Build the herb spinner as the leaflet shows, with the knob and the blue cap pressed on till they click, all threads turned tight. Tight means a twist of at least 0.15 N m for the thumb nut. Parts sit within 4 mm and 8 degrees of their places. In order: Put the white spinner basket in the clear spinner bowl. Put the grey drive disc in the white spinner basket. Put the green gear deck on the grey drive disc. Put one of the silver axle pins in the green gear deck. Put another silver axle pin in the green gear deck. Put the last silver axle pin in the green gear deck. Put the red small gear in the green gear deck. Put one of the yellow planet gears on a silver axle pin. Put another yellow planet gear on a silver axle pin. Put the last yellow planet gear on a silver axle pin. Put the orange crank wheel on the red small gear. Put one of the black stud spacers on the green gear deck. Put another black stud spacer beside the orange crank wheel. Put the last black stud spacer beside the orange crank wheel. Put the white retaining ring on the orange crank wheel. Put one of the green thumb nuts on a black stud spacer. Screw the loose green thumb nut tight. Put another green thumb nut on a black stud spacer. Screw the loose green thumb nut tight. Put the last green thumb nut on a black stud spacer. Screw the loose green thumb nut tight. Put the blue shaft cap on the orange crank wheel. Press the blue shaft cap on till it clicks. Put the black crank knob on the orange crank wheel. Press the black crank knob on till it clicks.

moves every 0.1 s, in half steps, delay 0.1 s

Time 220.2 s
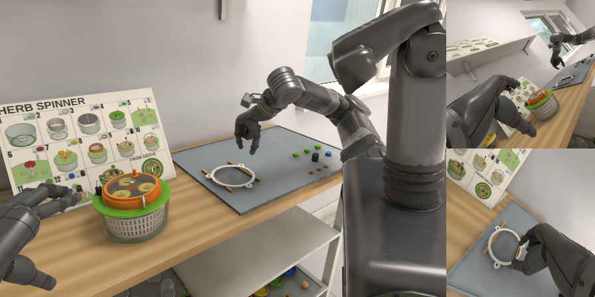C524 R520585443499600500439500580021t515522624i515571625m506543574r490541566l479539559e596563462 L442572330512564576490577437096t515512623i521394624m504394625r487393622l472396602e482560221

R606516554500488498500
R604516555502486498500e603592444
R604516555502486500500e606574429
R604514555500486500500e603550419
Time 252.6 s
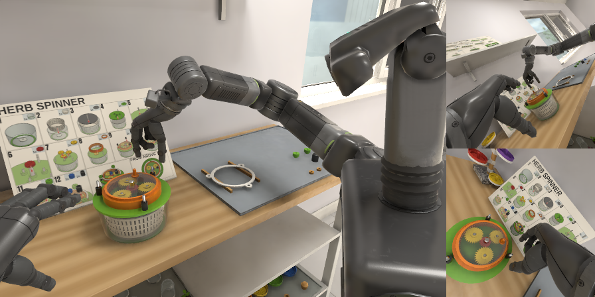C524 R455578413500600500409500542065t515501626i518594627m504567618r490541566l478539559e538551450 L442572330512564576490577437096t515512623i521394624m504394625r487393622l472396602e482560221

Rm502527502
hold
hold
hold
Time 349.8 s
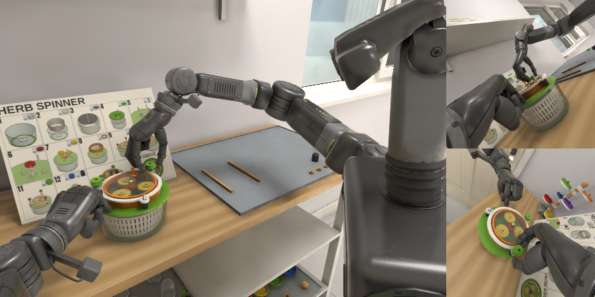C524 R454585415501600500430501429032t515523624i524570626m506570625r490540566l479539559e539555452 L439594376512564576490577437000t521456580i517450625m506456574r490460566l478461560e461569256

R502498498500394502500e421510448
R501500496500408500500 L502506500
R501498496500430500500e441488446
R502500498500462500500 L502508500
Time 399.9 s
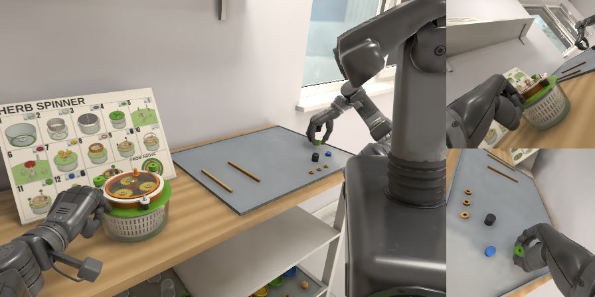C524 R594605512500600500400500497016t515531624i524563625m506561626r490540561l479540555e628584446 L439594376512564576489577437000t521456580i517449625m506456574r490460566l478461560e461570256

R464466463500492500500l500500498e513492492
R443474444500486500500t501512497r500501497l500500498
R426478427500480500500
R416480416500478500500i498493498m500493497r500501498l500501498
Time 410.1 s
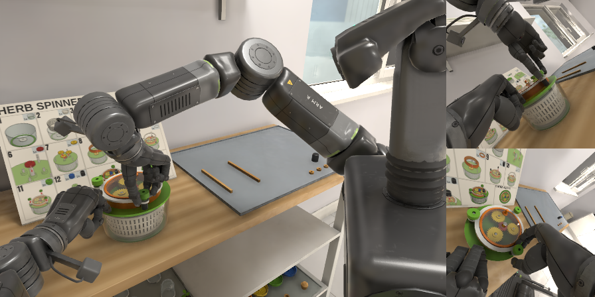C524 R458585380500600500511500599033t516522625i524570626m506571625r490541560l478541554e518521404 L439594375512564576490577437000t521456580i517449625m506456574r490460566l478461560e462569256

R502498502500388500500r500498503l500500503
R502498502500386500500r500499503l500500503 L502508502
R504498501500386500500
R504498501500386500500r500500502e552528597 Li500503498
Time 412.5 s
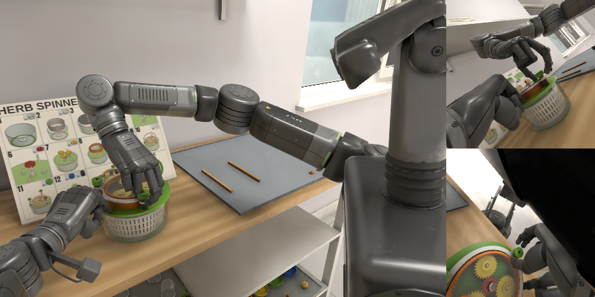C524 R459585380500600499582500443031t517524625i524570626m506570625r490540566l478539559e508546414 L439594375512564576490577437000t521456580i517450625m506456574r490460566l478461560e462569256

hold
Li500502499
R503498504
hold
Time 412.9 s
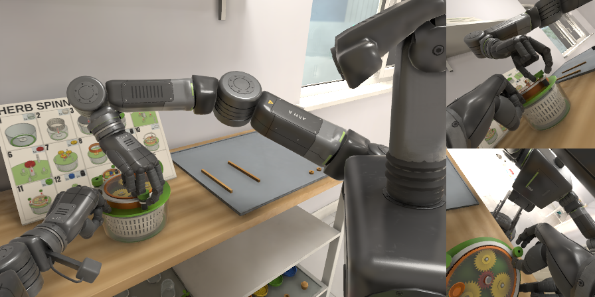C524 R458585380500600500587500452031t515524625i524570626m506570625r490540566l478539559e508540409 L439594375512564576490577437000t521456580i517449625m506456574r490460566l478461560e462569256

hold
Rt500501500i500498500 Li500502499
R500498502500502500500t500506500i500494500m501495500e496496490
R501496504i500494500
R501494504500504500500t500505500i500494500m500495500
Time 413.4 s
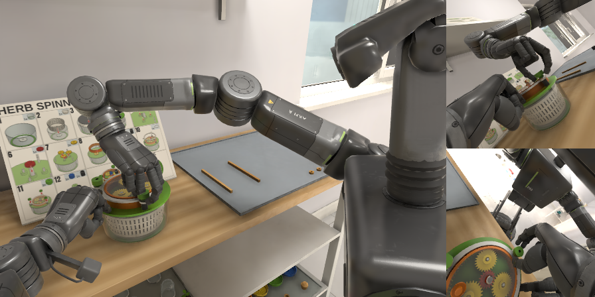C524 R458585380500600500587500451023t515528625i524565626m507566625r490540566l478539559e508540408 L439594375512564576489577437000t521456580i517449625m506456574r490460566l478461560e462569256

R502496502500506500500t500500499i500494500m500495500
R502498502500508500500i500494500m500495500
R502498502500514500500i499499500m500495500e502512516
R502498502500530500500t501502500i499497499m500499499
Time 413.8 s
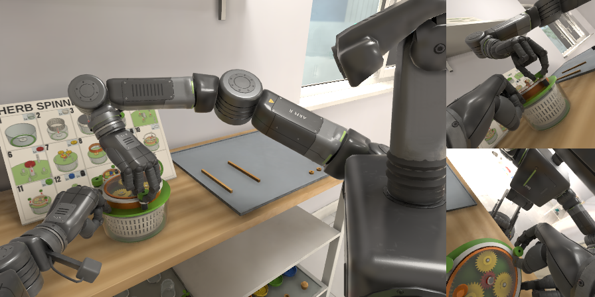C524 R458585380500600501585500447020t514527624i525562626m507562626r490540566l478539559e508540409 L439594375512564576489577437000t521456580i517449625m506456574r490460566l478461560e462569256

R500500502498550500500t502513497i498492497m499495497r500500499l500500499e515520556
R500498502498576502500t503524493i498486495m499489495r500500497l501500497e531522582 Li500502499e500502502
R502500502500600502500t504530488i497483493m499485493e547532604
R502498502500612500500r500500497l501501497e561528606
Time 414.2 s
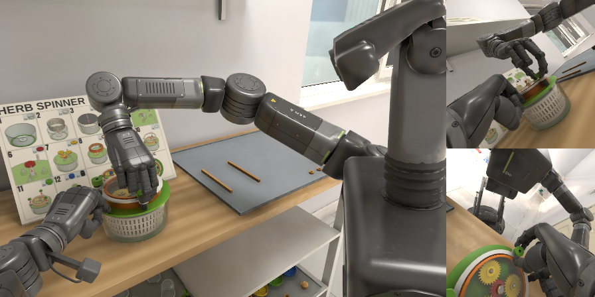C524 R458585381500600501548501413016t515530624i524560626m506562625r491540563l479539557e515544425 L439594375512564576490577437000t521456580i517449625m506456574r490460566l478461560e462569256

R502498502498614500500t503529489i497483494m499484493r500500497
R502496502498612502500t503528489l500500498 L502508500
R502496502498614502500r499500497l500500498e580462558
R500498502498612502500
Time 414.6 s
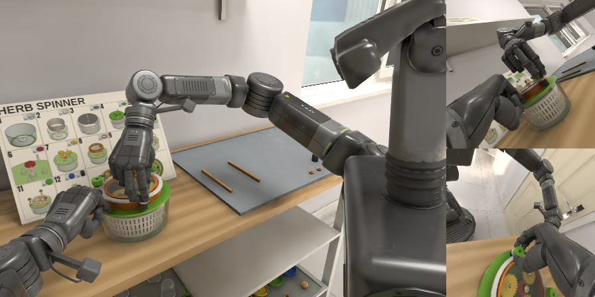C524 R458585381500600501473501404015t514530624i525559626m505561625r490540560l479539554e529543440 L439594375512564576490577437000t521456580i517449625m506456574r490460566l478461560e462569256

R500498502498610502500r500501497l500501498e569426512 L502506502
R502498500500604502500
R502496500500596500500 L502508500
R502498500500592500500r500501499l500501499e534394434
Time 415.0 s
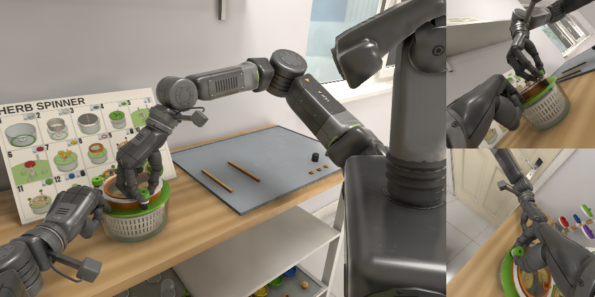C524 R458585381500600501416500446015t513530624i525559626m505561625r490541557l479540552e541526439 L439594375512564576490577437000t521456580i517449625m506456574r490460566l478461560e462569256

R502498500500590500500
R502496500500592500500e516394384
R502498502500598500500t506529488r499501499l500501499e501420387
R502498502500602500500e480460414
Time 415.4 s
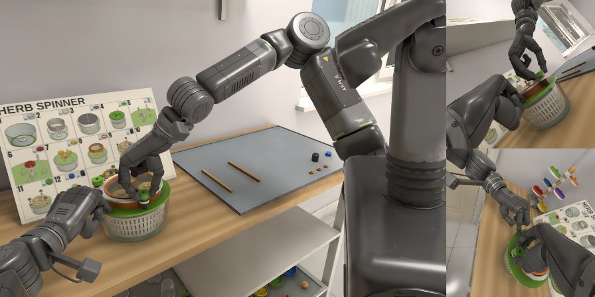C524 R458585381500600500400500506015t513530624i525559626m505561625r490542557l478542551e544507419 L439594375512564576489577437000t521456580i517449625m506456574r490460566l478461560e462569256

R502498502500606500500e455498446
R500498500500610500500e434526466 L500506502
R500498500500612500500e419544472
R502496500500614502500e411560477
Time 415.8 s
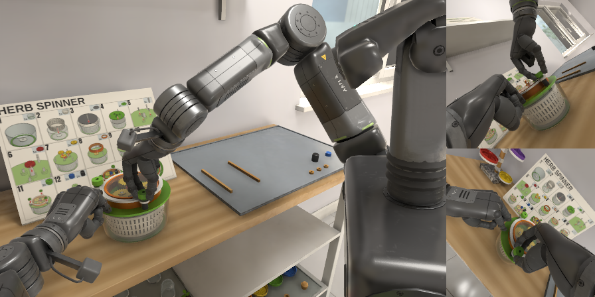C524 R458585381500600500431500573015t513530624i525559626m505561625r490542556l478542551e533510411 L439594375512564576489577437000t521456580i517449625m506456574r490460566l478461560e461569257

R502496500500614500500e414562469
R502498502498614500500
R502498502498614500500 L502508502
R504496499500614500500e445546446
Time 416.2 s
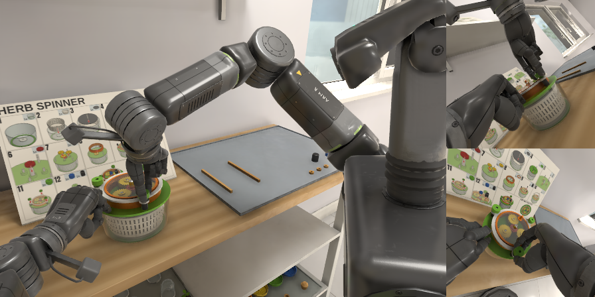C524 R458585381499600500494500600015t513530624i525559626m505561625r490542556l478542551e521518405 L439594375512564576489577437000t521456580i517449625m506456574r490460566l478461560e462569256

R502498500500614498500
R504498501500610498500e461538447 L502506502
R505498503500600500500e480514436 L502506502
R502498502500582500500e493502430
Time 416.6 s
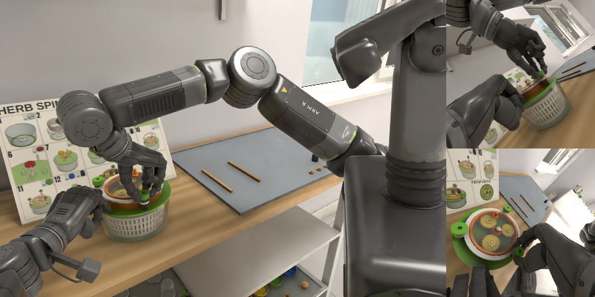C524 R458585381500600501572499570015t513530624i525559626m505561625r490542556l478542551e511526391 L439594375512564576490577437000t521456580i517449625m506456574r490460566l478461560e462569256

R502496502498552502500e496498450
R502496502498524502500t507529488i496484493m500484492r500501500
hold
hold
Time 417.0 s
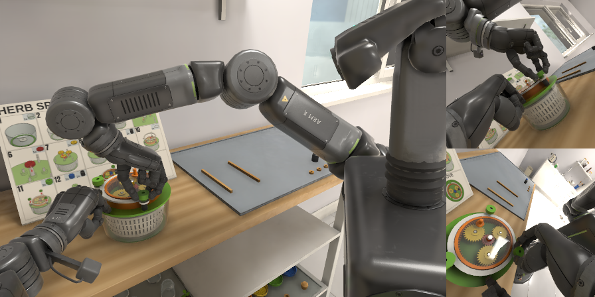C524 R458585381500600500586500551015t514530624i524559626m505561625r490543556l478542551e511526385 L439594375512564576490577437000t521456580i517449625m506456574r490460566l478461560e462569256

hold
hold
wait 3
R503496504500498500500t504520493i498489496m501490495
R503496504500492500500t501505499i499497499m500497499 Li500501499
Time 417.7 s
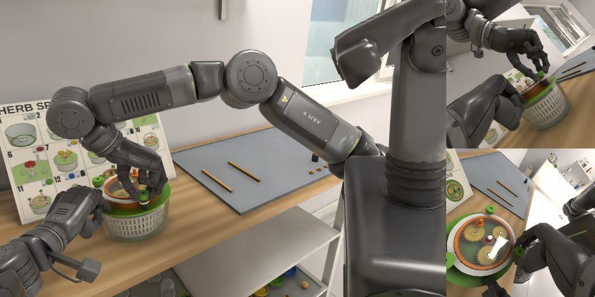C524 R458585381500600500586500551015t514530624i524559626m504561625r490543556l478542551e511526385 L439594375512564576490577437000t521456580i517449625m506456574r490460566l478461560e462569256

R502496502500474500500t500499500i500501500m500501500e504496512
R504496501500452500500t500499500i500502500m499501500e506492527
R504498501500424500500t500499500i500502500m500502500e512490551
R502498502500402500500t500499500i500502500m500503500e515494571
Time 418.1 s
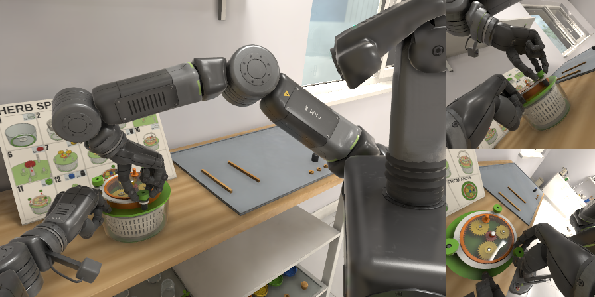C524 R458585381500600500571500570020t514527624i525561626m504562625r490543556l478542551e512525388 L439594375512564576490577437000t521456580i517449625m506456574r490460566l478461560e462569256

R502496500500390500500t500495500i500508500m500507500r500499502l500499501
R500496502500386502500m501506500r500500504l501498505
R502496502500386502500t501498500i499506500r500499504l500499503 Li500501499
R502498502500386500500r500497504l501498505 Li500501499
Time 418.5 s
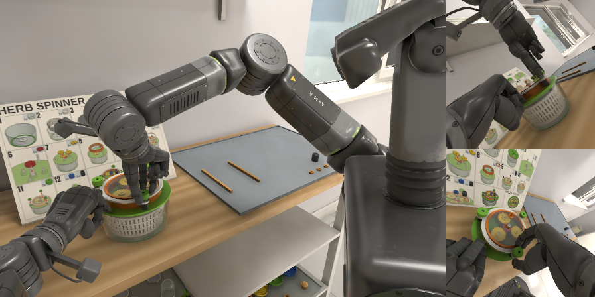C524 R458585381500600500504500600031t514522624i524569626m505569626r490542559l478540554e517521401 L439594375512564576489577437000t521456580i517449625m506456574r490460566l478461560e462569256

R502498502500386500500m501500500r500498504l501499504
R502500502500386500500t500501500m501500500r500498503l501499504e551504591 Li500501499
R502500500500384500500r500500502 Li500501499
R504498499500386500500r500500502 Li500501499
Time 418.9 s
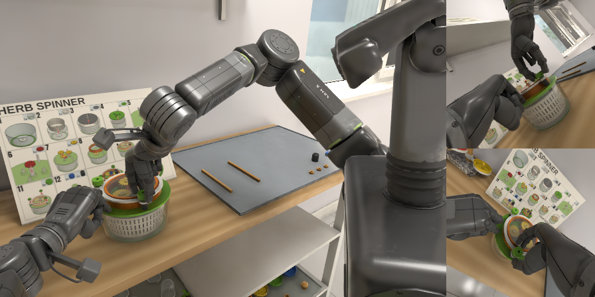C524 R458585381500600500424500565031t515524624i524570626m506570626r490539564l479539559e529520423 L439594375512564576489577437000t521456580i517449625m506456574r490460566l478461560e462569256

R502498502500386500500l500500501e547548596 Li500501499
R503500504500388500500
R503500504500396500500
R500500502498402500500e515566554
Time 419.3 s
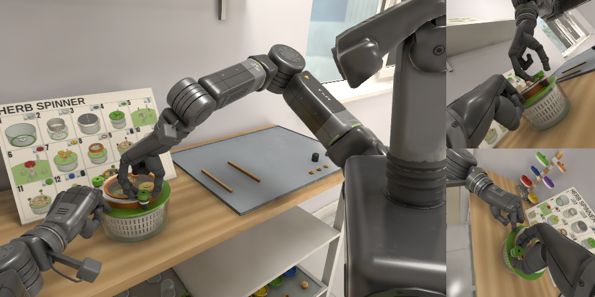C524 R459585381500600501400500501031t515524624i524570626m506570626r490540565l479539560e536528437 L439594375512564576490577437000t521456580i517449625m506456574r490460566l478461560e462569256

R500498502498406500500r500500501e508554537
R500498502500408500500
R500498500500406500500
R500500500500402500500e459560498
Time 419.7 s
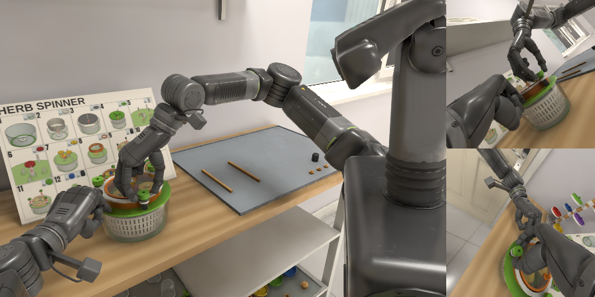C524 R458585381500600501420500440031t515524624i523570626m506570626r490540566l479539560e538540445 L439594375512564576490577437000t521456580i517449625m506456574r490460566l478461560e461569256

R502500500500398500500
R502498500500392500500
R502500500500386500500e423540445
R500500500500386500500
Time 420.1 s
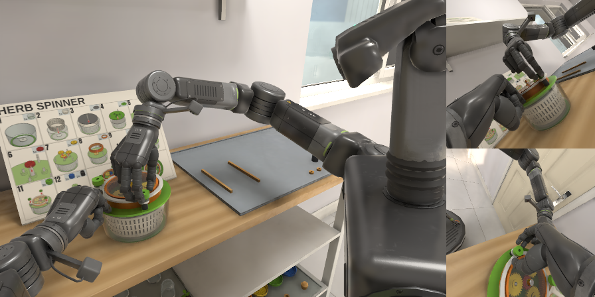C524 R458585381500600500489500401031t515524624i523570626m506570626r490540566l479539560e524553440 L439594376512564576489577437000t521456580i517449625m506456574r490460566l478461560e462569256

R502500498500384502500e422508413
R502498498502384502500 Li500501499
R502498498502388500500e437484392
R504500497502410500500e460458409
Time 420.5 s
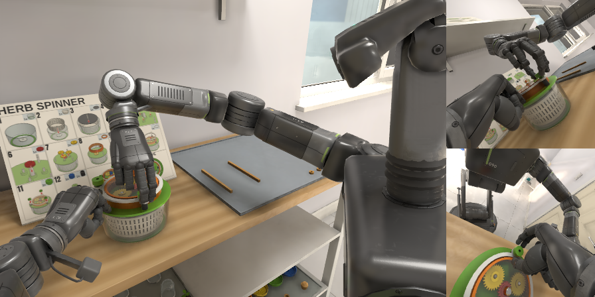C524 R458585381500600499563499422031t515524624i524570626m506570626r490540566l479539560e510553422 L439594376512564576489577437000t521456580i517449625m506456574r490460566l478461560e462569256

R502498500504440499500e485434428 Li500501499
R503496504504458501500e498424434 Li500501499e499504504
R503498504502468502500e499438439
R502496502500482502500
